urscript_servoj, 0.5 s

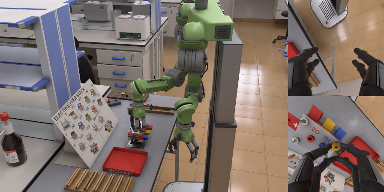R joints -52 -14 65 56 45 -129 -20, 353 137 121, 6 3 -100, -47 88 0, 18, tips 19 -16 147, 18 18 147, -18 6 142, -18 -5 143. L joints 78 -60 48 123 58 -146 -53, 113 347 131, 0 0 -100, -83 56 0, 93, tips 18 54 147, 18 -54 147, -18 -55 146, -18 55 147. Torso joints 824. Base. Camera 180 1517 1076, 8 -88 -48, -100 -8 -4
servoj([-0.9001, -0.2404, 1.1282, 0.9739, 0.7893, -2.2585, -0.3528]) # right
rq_move(218) # right
set_thumb([0.019, -0.016, 0.147]) # right
set_index([0.018, 0.018, 0.147]) # right
set_middle([-0.018, 0.006, 0.142]) # right
set_ring([-0.018, -0.005, 0.143]) # right
servoj([1.3565, -1.0451, 0.8428, 2.1495, 1.0160, -2.5407, -0.9317]) # left
rq_move(68) # left
set_thumb([0.018, 0.054, 0.147]) # left
set_index([0.018, -0.054, 0.147]) # left
set_middle([-0.018, -0.055, 0.146]) # left
set_ring([-0.018, 0.055, 0.147]) # left
set_torso([0.824])
set_base([0.000, 0.000, 0.0000])

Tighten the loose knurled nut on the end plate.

servoj([-0.9044, -0.3141, 1.3328, 0.7627, 0.7193, -2.2290, 0.7493]) # right
rq_move(249) # right
set_thumb([0.019, -0.002, 0.141]) # right
set_index([0.019, -0.003, 0.138]) # right
set_middle([-0.018, -0.001, 0.139]) # right
set_ring([-0.018, 0.002, 0.139]) # right
servoj([1.3540, -1.0452, 0.8435, 2.1488, 1.0156, -2.5407, -0.9295]) # left
rq_move(67) # left
set_index([0.018, -0.055, 0.147]) # left
set_ring([-0.018, 0.055, 0.146]) # left
set_base([0.000, 0.000, 0.0002])
